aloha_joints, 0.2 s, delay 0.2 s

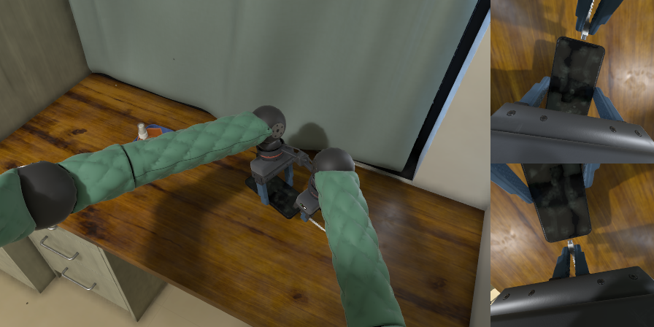R joints 43 14 -44 66 42 -84 -39, 915 -73 801, 6 16 -98, 94 -34 0, 10. L joints 54 10 -58 48 62 -80 -81, 951 27 800, -8 -23 -97, -94 34 0, 82. Torso joints 845. Camera 311 -197 1638, 60 30 -74, 46 -89 1
[0.949, 0.173, -1.009, 0.845, 1.084, -1.396, -1.416, 0.74, 0.746, 0.240, -0.762, 1.151, 0.740, -1.471, -0.685, 0.09, 0.845]

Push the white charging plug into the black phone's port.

[0.950, 0.172, -1.009, 0.844, 1.084, -1.396, -1.416, 0.56, 0.748, 0.236, -0.763, 1.144, 0.739, -1.468, -0.686, 0.00, 0.845]
